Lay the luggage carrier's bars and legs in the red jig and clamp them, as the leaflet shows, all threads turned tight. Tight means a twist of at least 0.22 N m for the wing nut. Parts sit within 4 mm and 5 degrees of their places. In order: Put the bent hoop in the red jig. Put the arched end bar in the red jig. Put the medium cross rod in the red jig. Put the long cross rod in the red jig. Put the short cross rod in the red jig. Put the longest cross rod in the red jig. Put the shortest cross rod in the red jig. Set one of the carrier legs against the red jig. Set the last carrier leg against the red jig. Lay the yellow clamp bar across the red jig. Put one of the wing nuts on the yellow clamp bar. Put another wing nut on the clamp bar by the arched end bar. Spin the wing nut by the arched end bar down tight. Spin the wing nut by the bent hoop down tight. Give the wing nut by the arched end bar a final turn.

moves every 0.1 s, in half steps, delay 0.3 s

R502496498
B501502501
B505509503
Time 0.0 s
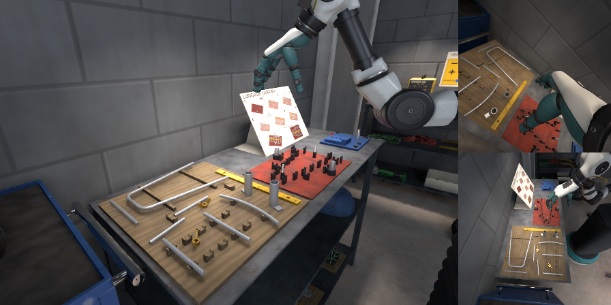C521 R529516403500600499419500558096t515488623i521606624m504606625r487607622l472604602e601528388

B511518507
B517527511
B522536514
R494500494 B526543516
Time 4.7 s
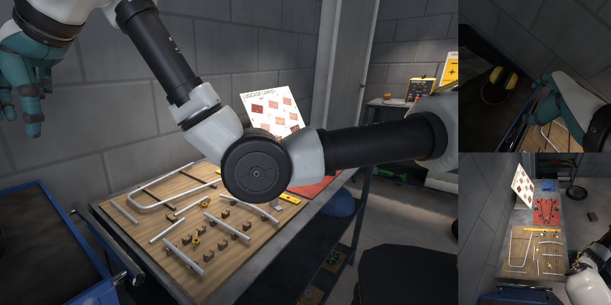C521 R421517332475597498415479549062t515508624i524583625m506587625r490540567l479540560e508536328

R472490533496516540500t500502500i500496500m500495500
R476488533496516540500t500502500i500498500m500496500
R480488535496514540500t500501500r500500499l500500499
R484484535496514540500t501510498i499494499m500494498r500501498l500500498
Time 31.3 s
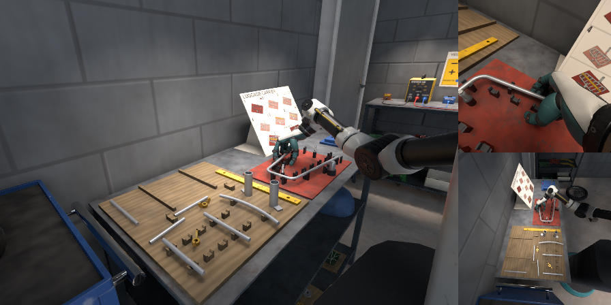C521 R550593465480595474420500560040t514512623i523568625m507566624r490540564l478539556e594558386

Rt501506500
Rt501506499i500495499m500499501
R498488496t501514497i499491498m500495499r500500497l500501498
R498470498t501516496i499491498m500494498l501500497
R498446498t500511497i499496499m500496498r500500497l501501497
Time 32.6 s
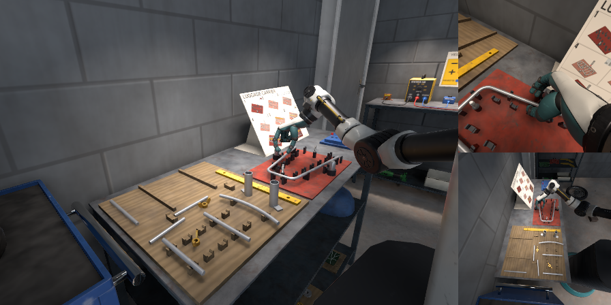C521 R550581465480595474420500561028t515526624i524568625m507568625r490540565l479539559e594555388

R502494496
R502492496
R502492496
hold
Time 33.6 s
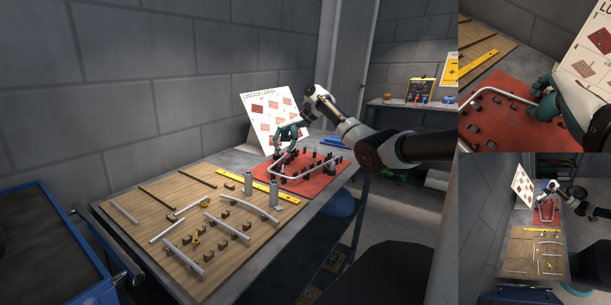C521 R550580465480595474420500561027t515525624i524568625m507568625r490540566l478539559e594555388

Rt500473498i495527496m499486459
Rt500481497m500495472
Ri495508497m501499489
Ri497502499m501499495
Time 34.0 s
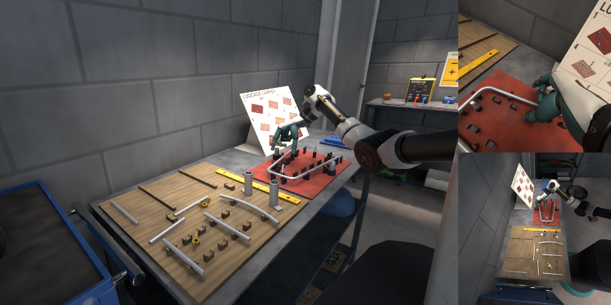C521 R550580465480595474420500561054t515501626i521593627m504545595r490540566l478539559e594555388

hold
hold
Rm500500499 B502501500
B507503500
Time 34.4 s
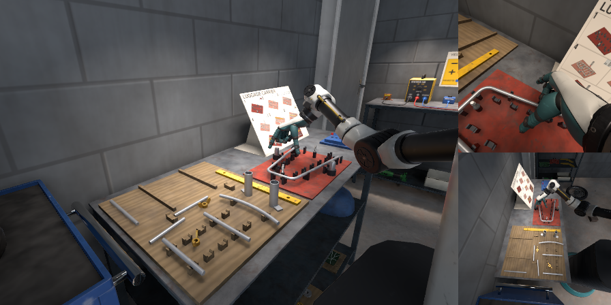C521 R550580465480595474420500561072t515488623i516605624m506543576r490540566l478539559e594555388

B511505500
R496498498 B510504500
hold
hold
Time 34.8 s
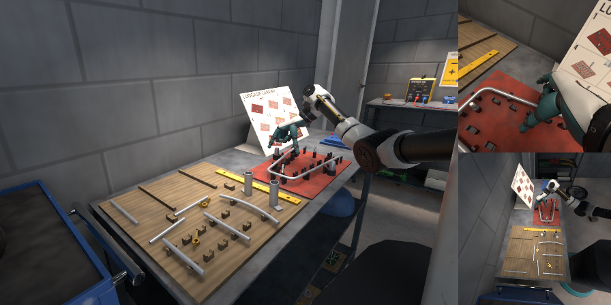C521 R549580465480595474420500561072t515488623i515605624m506543575r490540566l478539559e593555389

hold
hold
hold
hold
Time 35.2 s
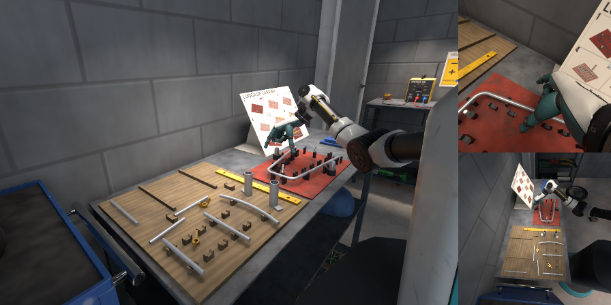C521 R546580467480595474420500560072t515488623i515605624m506543575r490540566l478539559e591555390

hold
hold
hold
hold
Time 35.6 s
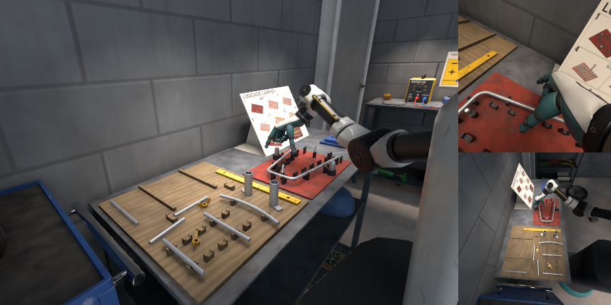C521 R547580467480595474420500561072t515488623i515605624m506543574r490540566l478539559e591555390

hold
hold
hold
hold
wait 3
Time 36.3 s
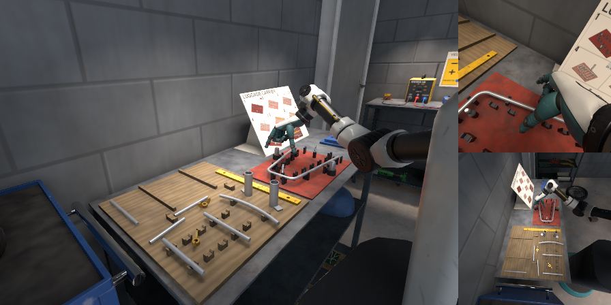C521 R547580467480595474420500561072t515488623i515605624m506543574r490540566l478539559e591555390

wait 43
B500500505
B500500516
B501500531
B501500545
B501500558
B501500567
B502499573
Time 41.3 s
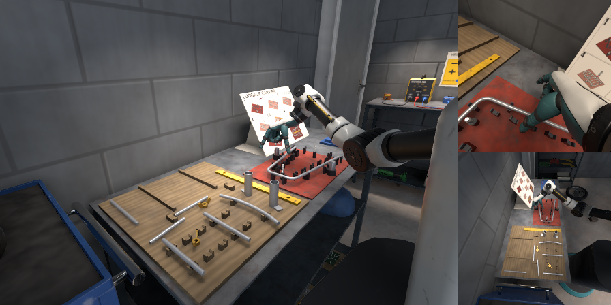C521 R539580466481595473418500557072t515488623i515605624m506543574r490540566l478539559e586555391

B502499577
B501500576
B501500571
B501500564
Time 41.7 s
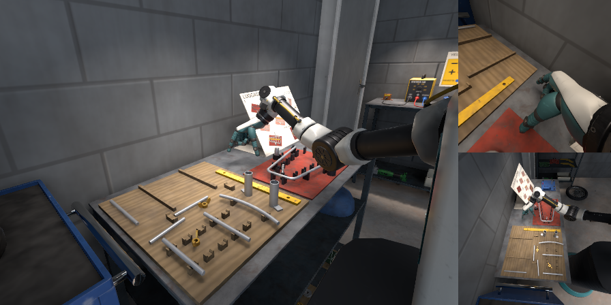C521 R505580459486595470409500541072t515488623i515605624m506543574r490540566l478539559e565555394

B501500555
B501500541
B501500527
hold
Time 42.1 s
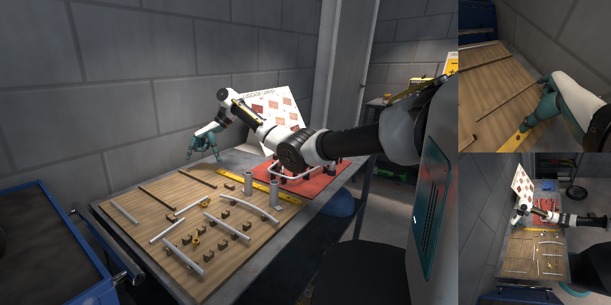C521 R470580443493595468402500521072t515488623i515605624m506543574r490540566l478539559e542555392

hold
hold
hold
hold
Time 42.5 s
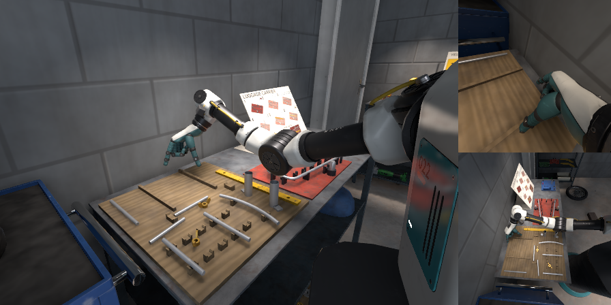C521 R456580435496595468401500513072t515488623i515605624m506543574r490540566l478539559e532555390

hold
hold
hold
hold
hold
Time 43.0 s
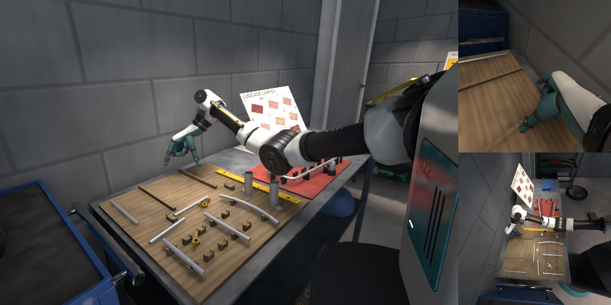C521 R456580435496595468401500513072t515488623i515605624m506543574r490540566l478539559e532555391

R529482473500484500500t500505502i499496501
R554466447498470502500t500516502i499482502
R573456432498460502500
R573456430496460502500i500487500
R573460430496458502500i500490500
R571464433496458502500i500489500
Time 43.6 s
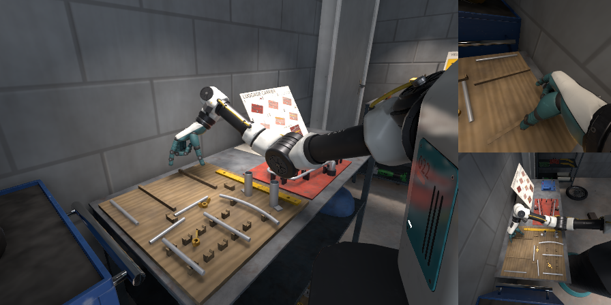C521 R463576429499594467400499501058t515496625i515595626m506543574r490540566l478539559e537557392

R571468433496458502500t500500498i500488500
R571472431496458500500t500506499i500489500
R573478430494458500500t500509500i500487500
R573484430494458500500t500510500i500494500
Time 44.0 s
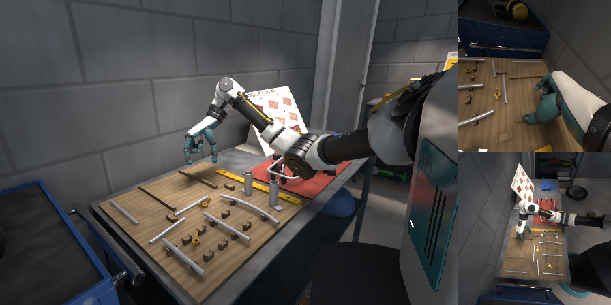C521 R475570418505594467403497477043t515505625i515582626m506543574r490540566l478539559e550560396

R571490431494460500500t500511500i500494500
R571494431496458500500t500510500
R571502431496458500500t500511500i500497500
R567514435496460500500t500502499i501496499
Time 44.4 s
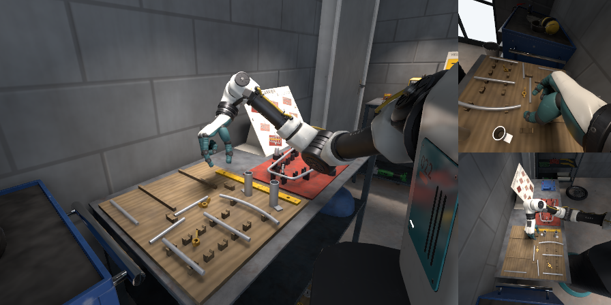C521 R489566405514593467413496451029t515512625i515568626m506543574r490540566l478539559e563559399

R552548450496470500500t501511497i502487496m500500498r500500499l501500499
R531574469496482500500t500503499i500497499m500501500r500500501l501500500
R513564483t501513497i501490497m500500498r500500498l500500499
R506530492t501518495i502486495m500500497r500500497l500500497
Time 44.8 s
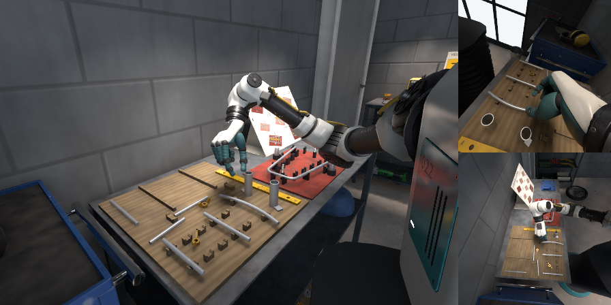C521 R504568392523593471431494428016t515523624i515564625m506543574r490540566l478539559e575556401

Rt499499502i499506502m500500501r500500501l500500501
Rt499493503r500500502
Rm500500502r500500502l500500502
Rm500500501
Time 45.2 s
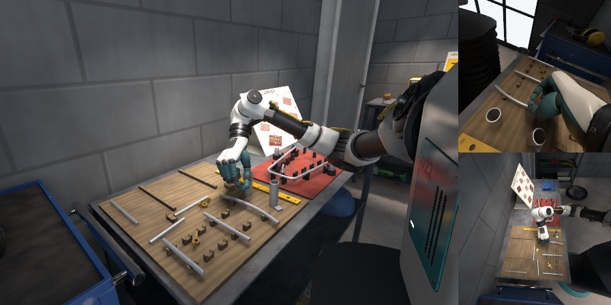C521 R506579389524592470435493424000t516538621i517550621m506543571r490540564l479539557e580559399

Ri500502500
hold
R500496498
hold
hold
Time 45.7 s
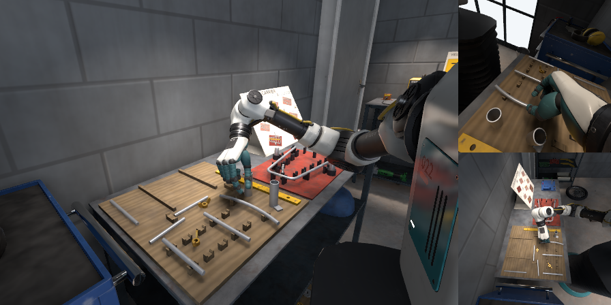C521 R506579389524592470435493424011t515528624i515565625m506544575r490540566l478539559e580559399

R504516496
R506534494502500500500
R508546492
R506540494
R504532494
R504522494
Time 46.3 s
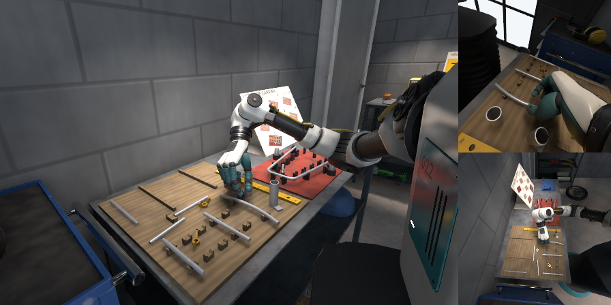C521 R507582389524592471435493424011t515528624i515565625m506544575r490540566l478539559e581560399

R502512496
hold
hold
Rt500506500i500495500
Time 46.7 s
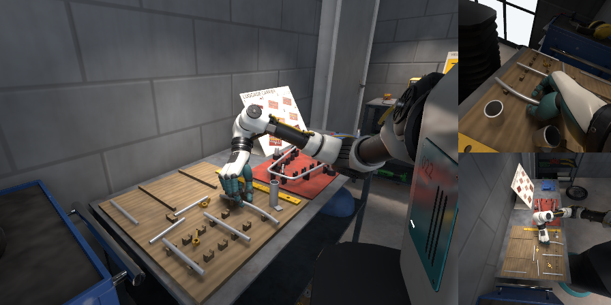C521 R508589388524593471435493424011t515528624i515565625m506544575r490540566l478539559e583563397

hold
Ri500495500
Rt500505500i501494500
Rt500504500i501495500
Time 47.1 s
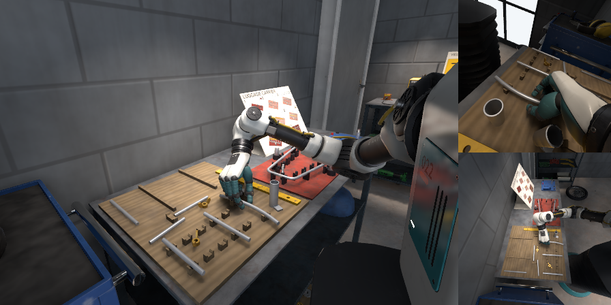C521 R508590388524593471435493424010t515529624i515564626m506544575r490540566l478539559e583564396

Rt500505500i501494500
Rt500502499i500497499
Rt501506498i501493498m500500499r500500499l501500499
Rt501510496i502489495m500500497r500500497l501500497
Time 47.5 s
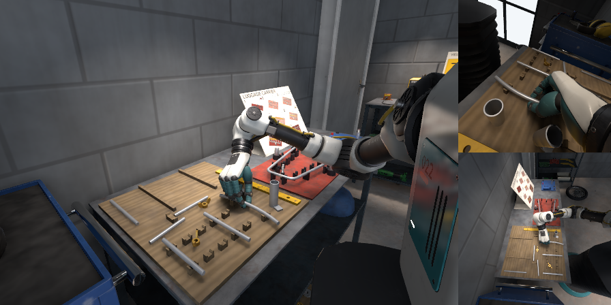C521 R508590388524593471435494424001t515535625i516558626m506544575r490540566l478539559e583564396

Rt501512496i502488495
R502496496t501512496i502488495m500500497r500500497
Ri502488496m500500497r500500497l501500498
Rm500500497l501501498
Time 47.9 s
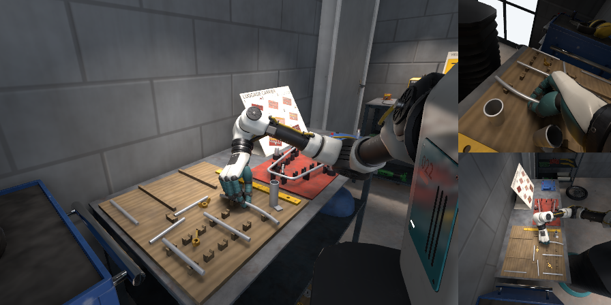C521 R508590388524593471435494424000t515536624i516557626m506544573r490540565l479539558e583564396

Rm500500497r500500497l500501498
Rm500500497r500500497l500500498
hold
R500484498m500500497r500501497l500501498
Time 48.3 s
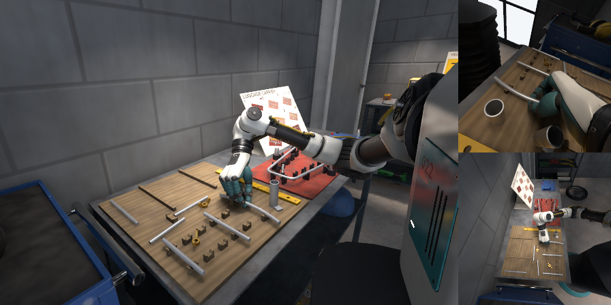C521 R508590388524593471435494424000t515536624i516556626m506544569r490540561l479540555e583563396

R500464498
R500436498m500500497l500501498
R502414498
R502396498m500501498r499501499l500501499
